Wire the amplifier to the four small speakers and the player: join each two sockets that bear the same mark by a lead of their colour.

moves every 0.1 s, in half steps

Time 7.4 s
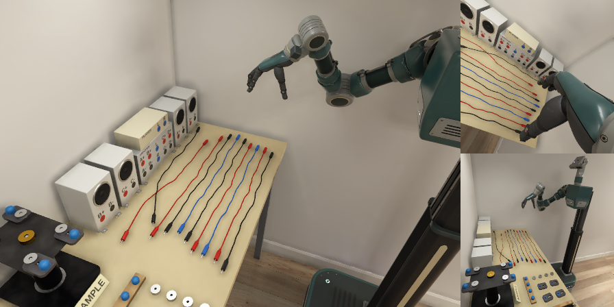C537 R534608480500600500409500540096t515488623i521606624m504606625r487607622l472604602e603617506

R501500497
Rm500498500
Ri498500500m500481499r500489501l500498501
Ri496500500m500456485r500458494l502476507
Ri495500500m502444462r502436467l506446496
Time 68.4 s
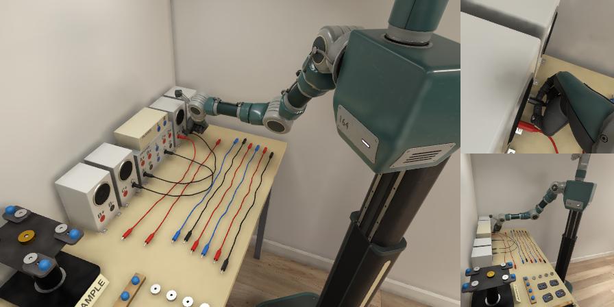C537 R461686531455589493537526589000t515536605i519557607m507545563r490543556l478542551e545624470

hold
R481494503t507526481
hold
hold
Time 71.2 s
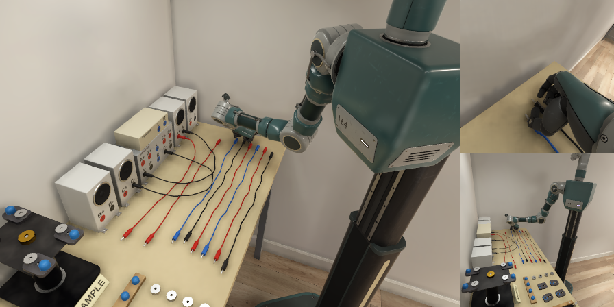C537 R523688534497591540600500507011t517529607i517565608m507544574r490540566l478539560e560633457

hold
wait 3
R499498498
hold
hold
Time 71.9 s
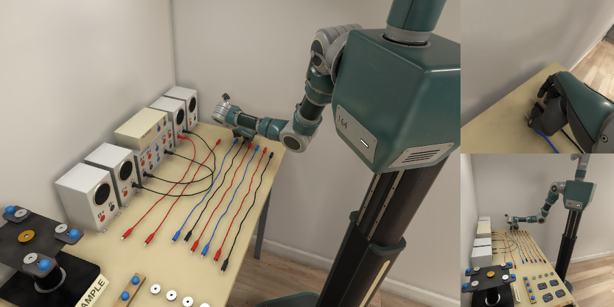C537 R523688534497591540600500508011t517529607i517565608m507544574r490540566l478539560e560633457

hold
R507502508
R513504518501502502500
R519506528
R522506529
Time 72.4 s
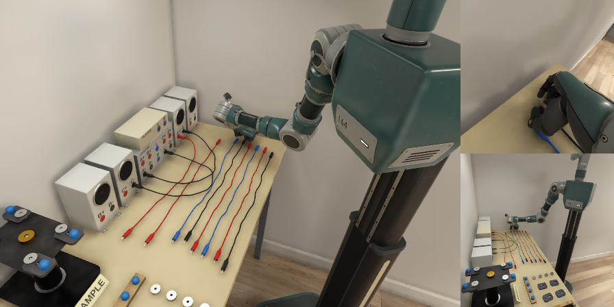C537 R524689537497591541600500507011t517529607i517565608m507544574r490540566l478539560e560632459

R516512518
R507518505
R500522497
R499522496
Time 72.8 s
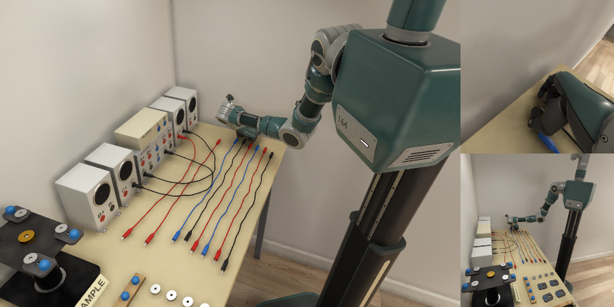C537 R526693540497591541600500507011t517529607i517565608m507544574r490540566l478539560e559632460

R497516487
R493508477
R491506471500502500500
R491504468e501504492
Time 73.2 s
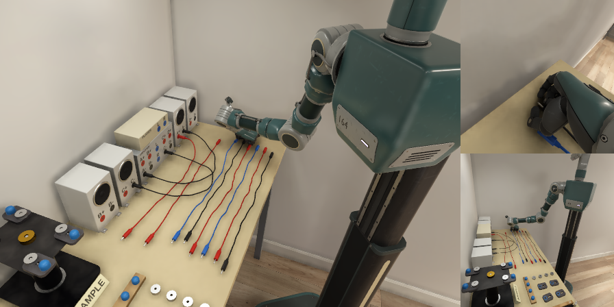C537 R525694537497591541600500507010t518529606i518565607m507544574r490540566l479539559e559632458

R491504468
R492504470l501501500
R492504470
R492504470t498499501
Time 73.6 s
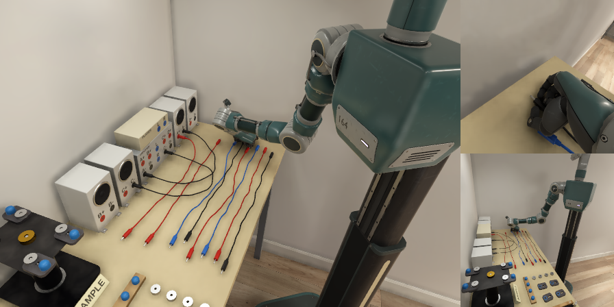C537 R524694532497591541600500506010t518529606i518565607m507544574r490540566l479539559e560633456

R494504478
hold
Rl500500501
hold
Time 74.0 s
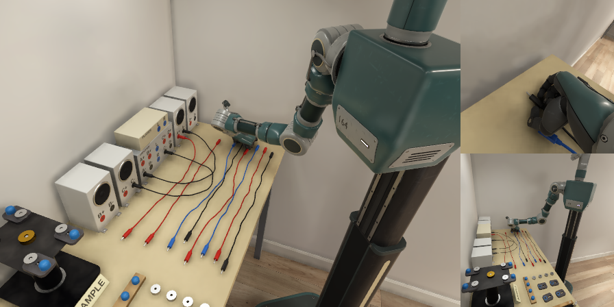C537 R523694530497591541600500506010t518529606i518565607m507544574r490540566l479540559e560634455

Ri499500501
Rt497498501l500499500
R500502494
hold
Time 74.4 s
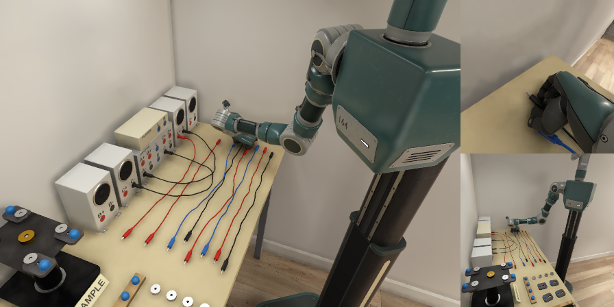C537 R523694530497591541600500506011t517529606i517565608m507544574r490540566l479539560e560634454

Rt498499500
hold
hold
Rt500504500i500495500
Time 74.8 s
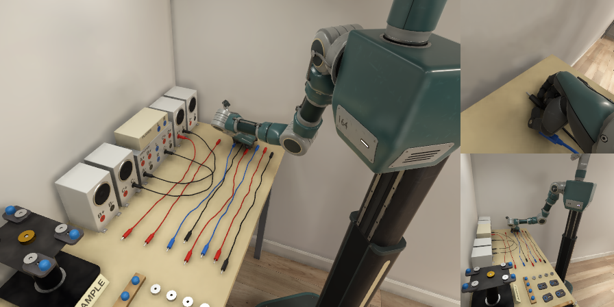C537 R523694530497591541600500506011t517529606i517565608m507544574r490540566l479539560e560634454

Rt501504500i501495500
Rt501504500i501495500
R500504497t501503500i501495500
Rt500502500i500495500
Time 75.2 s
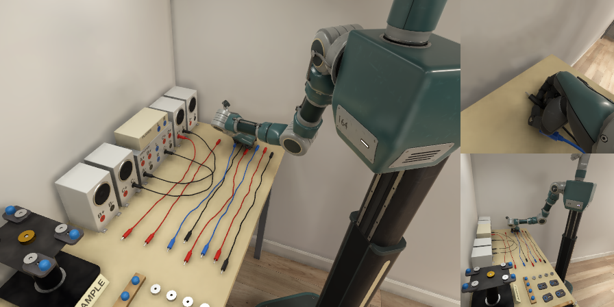C537 R523694529497591541600500506005t518532606i518560608m507544574r490540566l479539560e560634454

Rt500500499i500497498m500500499l500500499
Rt500504498i501495497m500500497r500500497l500500498
Rt501507496i502493495l501500497
Ri501494497m500500497r500500497
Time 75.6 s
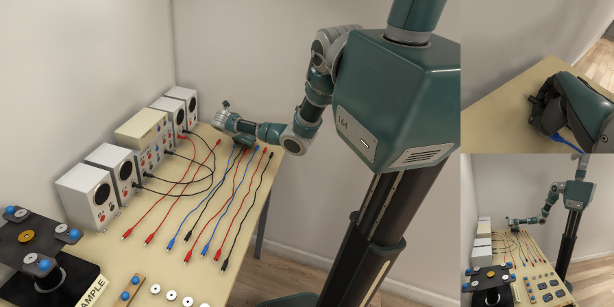C537 R523694530497591541600500506002t518534605i519557607m507544572r490540564l479539558e559634454

R502500496t501508497i501492497m500500497r500500497l501501497
R502492496m500500497r500500497
R500482494m500500497r500500497l500500498
R494466490501496502500t500506498m500500497r500500497l500500498
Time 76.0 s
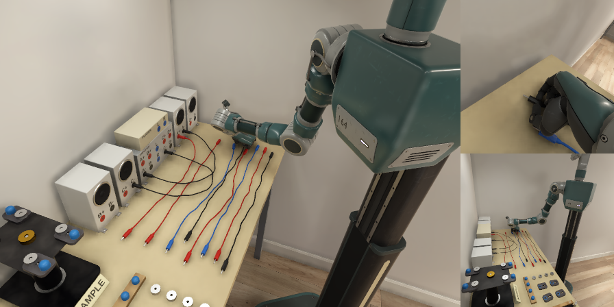C537 R523693529497591541600500506001t518535605i519557608m507544568r490540561l479539555e560634454

R484448479500492503500t500503499i501495498m500500497l500500498
R470442462498486504500t501502499i501496498m500500497r500501498l500501498
R457444447498480504500t501502499m500500497
R448456437500476506500t501503498i501495497m500501498r500501499l500501499e511506480
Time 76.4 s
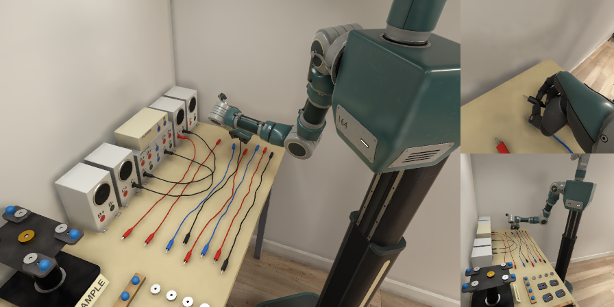C537 R517682522491591540599503515002t518534606i519558608m507544565r490540558l479540553e563635451

R445468431498472507500t501504498i501494496m500501498r500501499l500501499e511506480
R445478431498470507500t501505498i501493496e510506481
R445486431497470508500t501504498i501494497r500501499l500501499e507506481
R445490434497468508500t500502499i500496498r499501499
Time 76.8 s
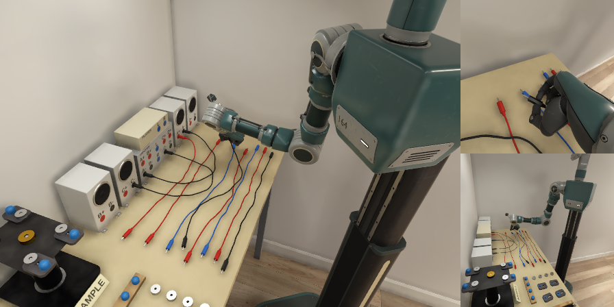C537 R504677509479591536593508535002t518534606i519557608m507545563r490541557l478541552e565637446

R446494435497468508500
R449496435497468508500m500500501r499501499
R451496437495468510500r500501500
R449498438494466508500e505500496
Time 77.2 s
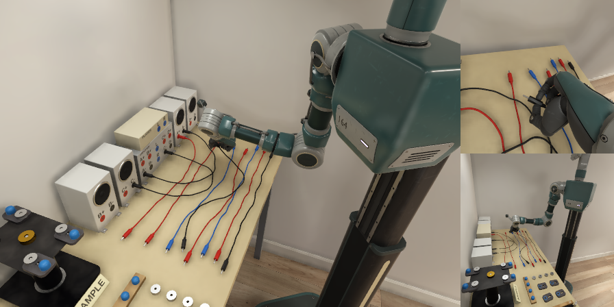C537 R493676495467590527582514555002t517534606i518558608m507545563r490542556l478542551e567638442

R448500440495466507500
R445502442495466507500e496498511
R443502441492468507500e491498514
R442504445492468507500t501503499i501495497e484498512
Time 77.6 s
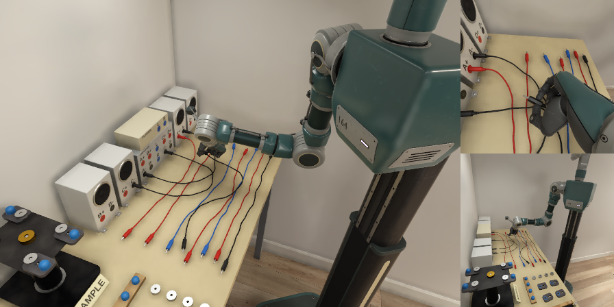C537 R481676483458590514566520572002t517534606i518558608m507545564r490543557l478542551e566637444

R437506446492468507500t501502499e476500503
R431510448494468505500i501496498e467500502
R426512451493470504500e457498503
R421518460493472504500t501503499i501495498
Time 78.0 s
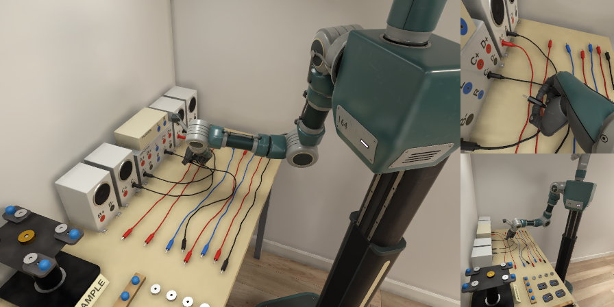C537 R466679472454589500548525584002t518534606i519558608m507545564r490543557l478542551e559637444

R414524468493474504500t501504498i501494497
R418526481495478504500t501505498i501493496m500500499r500501499
R427526492497484503500
R446522502498492501500t501507497i501492495
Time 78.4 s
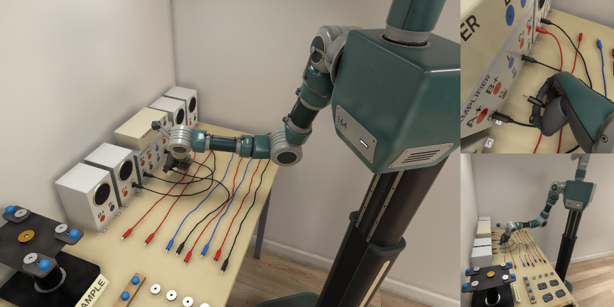C537 R449684467453588490534529589002t518534606i518557608m507545563r490543556l478542551e547636444

R466516506t501508496i502491495
R483508504
Rt501506498i501493497
Rt501503499i500495498
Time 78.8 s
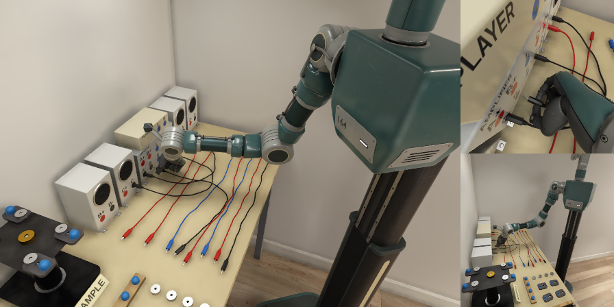C537 R444687469453587489533529590002t517535605i519557608m507545563r490543556l478542551e542635443

hold
hold
R502500499i501495497m500500501
hold
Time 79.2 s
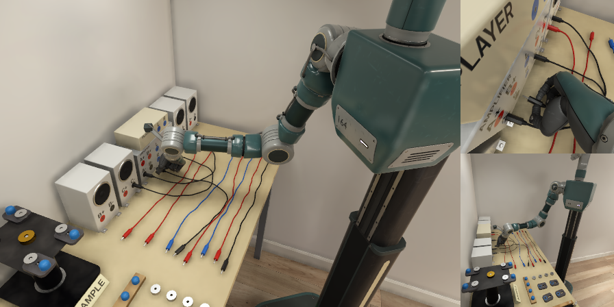C537 R444687469453587489533529590002t518534606i518557608m507545563r490543556l478542551e542635443

R497496500500496503500
R490494501500492506500
R489496502500492506500e497496515
R491498502
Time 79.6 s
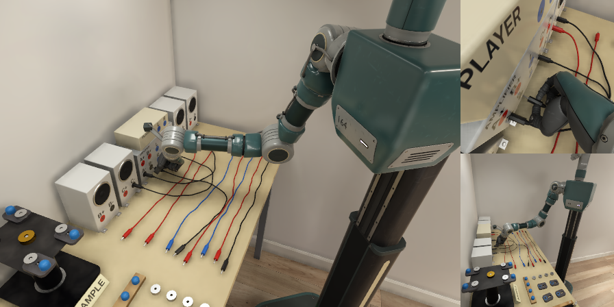C537 R442686469451586487529531591002t517534606i518557608m507545564r490543556l478542551e542635445

R494498502
R496498501
R498498501
hold
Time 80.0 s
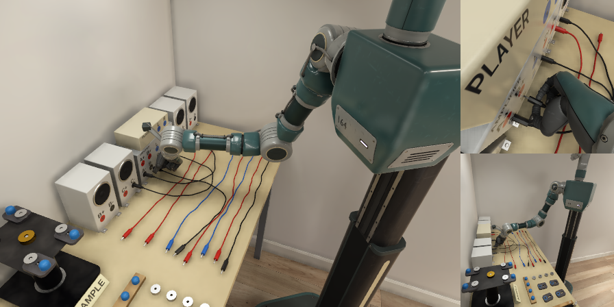C537 R441686469451586486529531591002t518534606i518557608m507545564r490543556l478542551e541634445

hold
hold
R496498501500508497500t502507497i502492495m500499501r500499501l501500501
R490498504499514496500t502512494i503487492
